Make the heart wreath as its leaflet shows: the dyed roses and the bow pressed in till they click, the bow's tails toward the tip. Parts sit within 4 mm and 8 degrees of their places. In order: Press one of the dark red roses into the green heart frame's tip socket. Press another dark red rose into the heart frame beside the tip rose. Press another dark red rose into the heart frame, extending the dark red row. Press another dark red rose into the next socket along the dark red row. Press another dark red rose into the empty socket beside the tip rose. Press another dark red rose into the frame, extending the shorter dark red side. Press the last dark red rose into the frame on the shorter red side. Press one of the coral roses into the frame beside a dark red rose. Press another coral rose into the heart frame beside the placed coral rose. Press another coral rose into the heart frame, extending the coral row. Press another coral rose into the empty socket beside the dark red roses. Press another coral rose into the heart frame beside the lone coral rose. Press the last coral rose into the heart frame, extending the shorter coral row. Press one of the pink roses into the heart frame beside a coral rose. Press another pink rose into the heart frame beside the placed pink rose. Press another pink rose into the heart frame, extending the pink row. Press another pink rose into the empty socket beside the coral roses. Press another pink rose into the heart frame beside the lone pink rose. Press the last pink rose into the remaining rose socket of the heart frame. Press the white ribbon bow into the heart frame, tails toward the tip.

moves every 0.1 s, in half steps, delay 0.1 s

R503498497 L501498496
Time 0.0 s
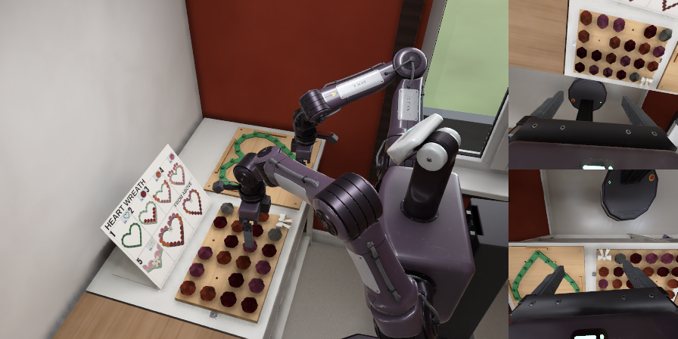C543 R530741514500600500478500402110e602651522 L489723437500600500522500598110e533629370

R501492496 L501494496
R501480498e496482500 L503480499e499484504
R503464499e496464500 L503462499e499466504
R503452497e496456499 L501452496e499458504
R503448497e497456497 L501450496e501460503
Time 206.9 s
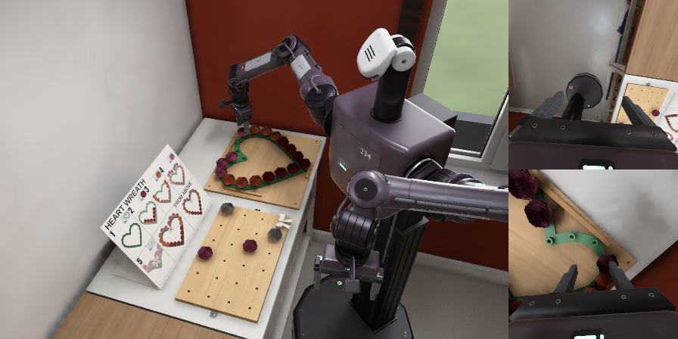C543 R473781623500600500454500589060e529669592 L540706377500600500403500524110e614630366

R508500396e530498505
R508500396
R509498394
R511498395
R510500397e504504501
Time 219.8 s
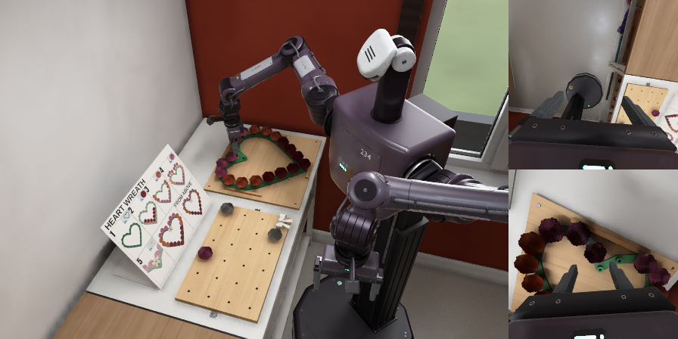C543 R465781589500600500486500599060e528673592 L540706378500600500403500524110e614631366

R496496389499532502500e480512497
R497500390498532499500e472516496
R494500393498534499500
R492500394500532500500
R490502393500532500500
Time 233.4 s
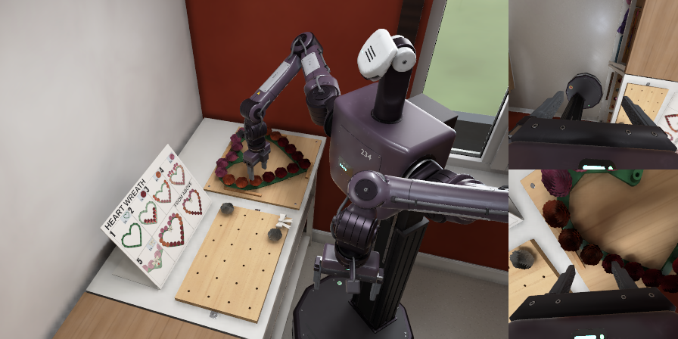C543 R491782550500600500560500580069e533671593 L540706377500600500403500524110e614630366

R541506404500480500500e434518487
R541508404500480500500e418528479
R543510405500478500500
R540510406500478500500
R541514411498480499500
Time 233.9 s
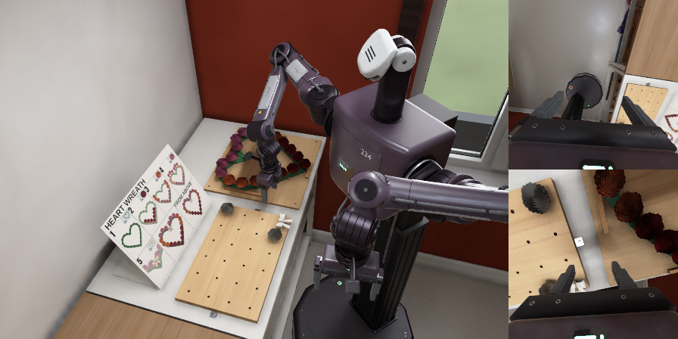C543 R502784523500600501543500590069e509679586 L540706377500600500403500524110e614630366

R533512427498484499500
R525508445500488500500
R516504465
R509502482500496500500
R505500493
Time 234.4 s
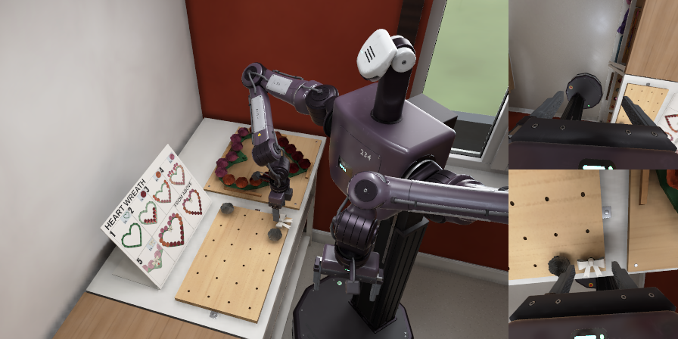C543 R509787507500600500532500595069e492687573 L540706377500600500403500524110e614630366

R503500497
hold
hold
hold
hold
hold
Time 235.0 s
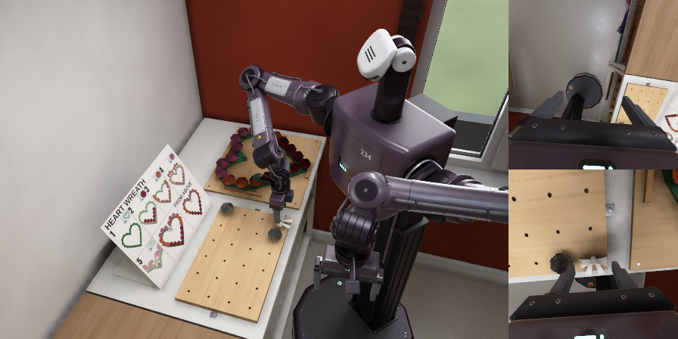C543 R509787506500600500531500595069e492687572 L540706377500600500403500524110e614630366

R501500503
hold
hold
hold
R502514501
R502528501500498500500
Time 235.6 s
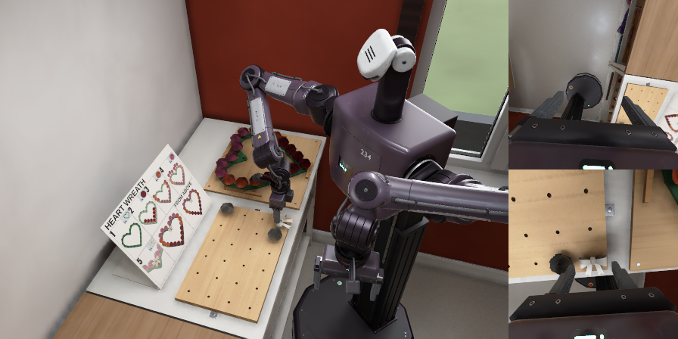C543 R509788507500600500531500595069e492688572 L540706377500600500403500524110e614630366

R504534501
R502536501
R502532501
R503522499
R502510501
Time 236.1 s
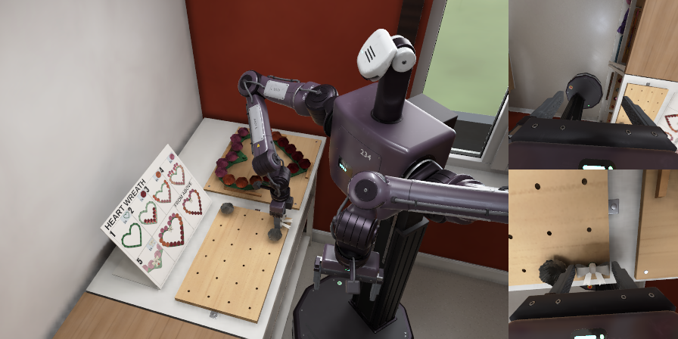C543 R509797507500600500530500595069e490691570 L540706377500600500403500524110e614630366

R502504501
R502502501
hold
hold
R502498501500500500479
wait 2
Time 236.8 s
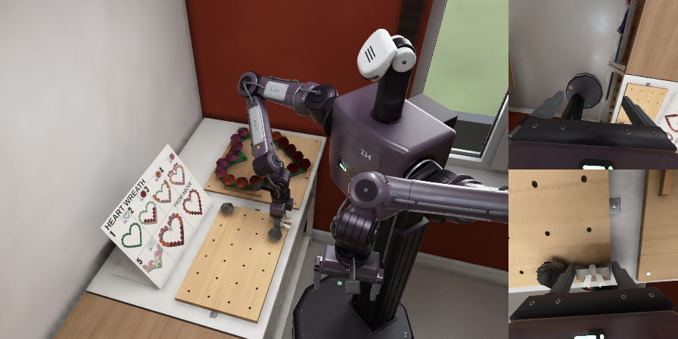C543 R509798507500600500530500595069e490691570 L540706377500600500403500524110e614630366

hold
R500498500
R500486500
R502468501
R502442505
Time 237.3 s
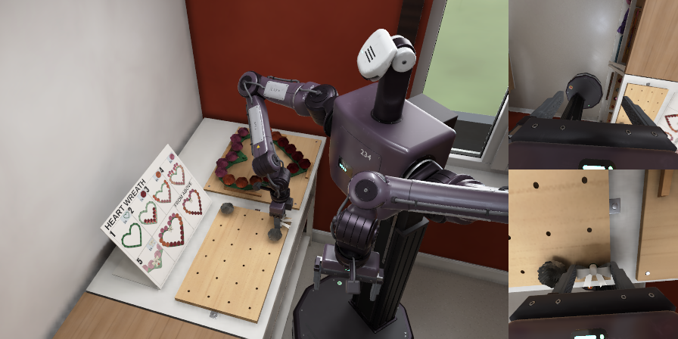C543 R509796507500600500530500595062e491690571 L540706377500600500403500524110e614630366

R497424514
R485436544
R475458576
R468478593
R465490596e621462558
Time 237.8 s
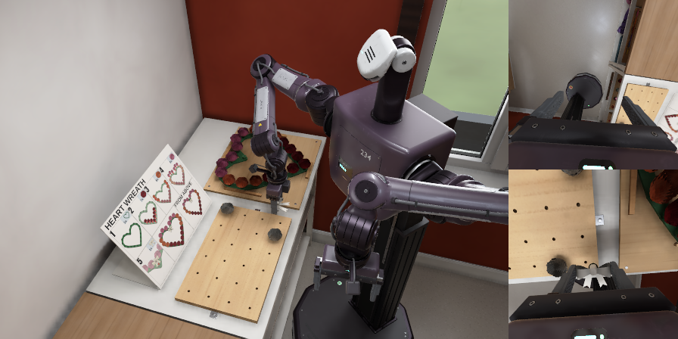C543 R505781518500600500530500595062e512677587 L540706377500600500403500524110e614630366

R464498598
R463500595
R464500598
R464498598
R465498596e548490503
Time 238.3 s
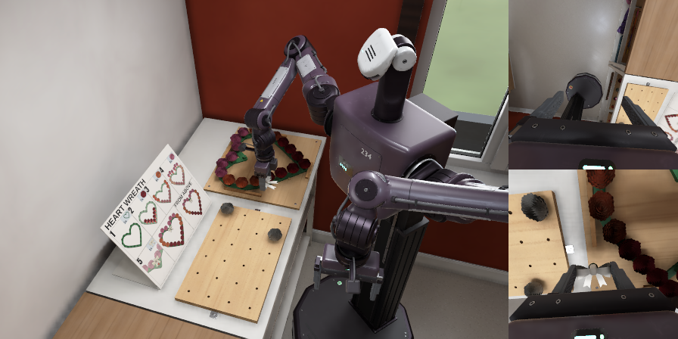C543 R495780546501600500530500595062e536670593 L540706377500600500403500524110e614630366

R465500596
R464500598
R464498598
R465500596e504500501
R466500594
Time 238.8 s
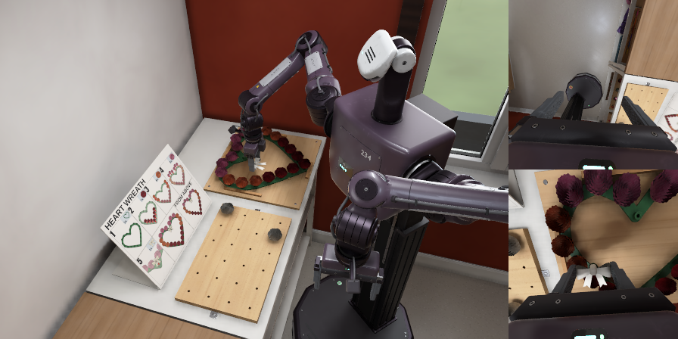C543 R484780573501600500530500595062e541668594 L540706378500600500403500524110e614630366

R466500594
R467500590
R474498573e483506500
R481498555
R491498535
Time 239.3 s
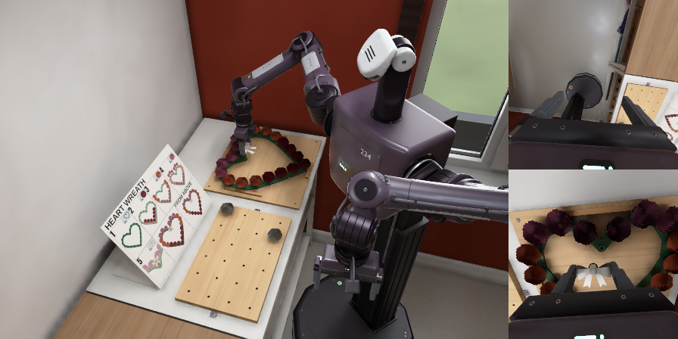C543 R475781596500600500530500595062e536669593 L539706378500600500403500524110e614630366

R495498518
R500498506
R501498503
hold
hold
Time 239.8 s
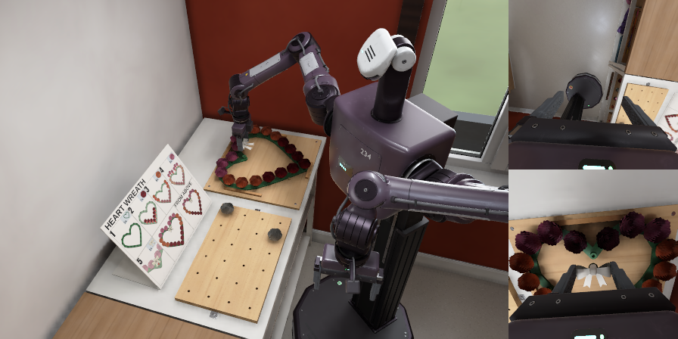C543 R474781600500600500530500595062e535669593 L540706377500600500403500524110e614630366

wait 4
R505496498
hold
R503498499
hold
R502502501
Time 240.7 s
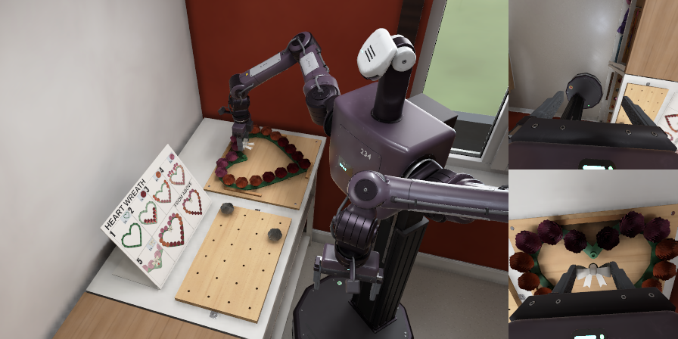C543 R474781600500600500530500595062e535669593 L540706378500600500403500524110e614630366

R502514501
R503528499
R503540499
R502544501
R503536499
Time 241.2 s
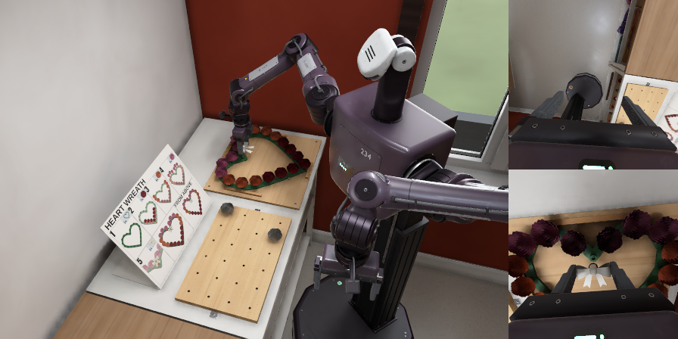C543 R474788600501600500530500595062e530671593 L540706378500600500403500524110e614630366

R503524499
R503520499
R504520500e494512500
R503518499
R503518499
